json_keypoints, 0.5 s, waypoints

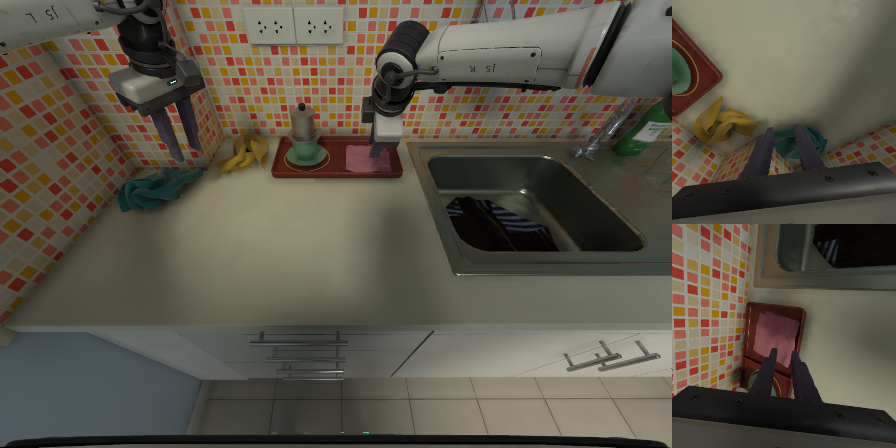R 679 -93 109, 52 0 -85, -85 0 -52, 25. L 609 322 146, 14 23 -96, -90 43 -2, 36. Base. Head 0 49. Camera 148 0 428, 66 0 -75, 0 -100 0
{"right": {"points": [616.3, -93.5, 211.5, 698.3, -93.4, 121.0, 660.0, -93.6, 97.4]}, "left": {"points": [592.9, 294.8, 261.4, 584.0, 334.2, 145.1, 634.3, 310.0, 146.4]}, "base": [0.0, 0.0, 0.000], "head": [0.001, 0.851]}

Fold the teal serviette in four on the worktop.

{"right": {"points": [616.3, -93.6, 211.5, 698.3, -93.5, 121.0, 659.9, -93.6, 97.5]}, "left": {"points": [603.1, 334.5, 245.8, 574.6, 349.4, 126.9, 629.9, 356.8, 127.6]}, "base": [0.0, -0.1, 0.000], "head": [0.001, 0.848]}
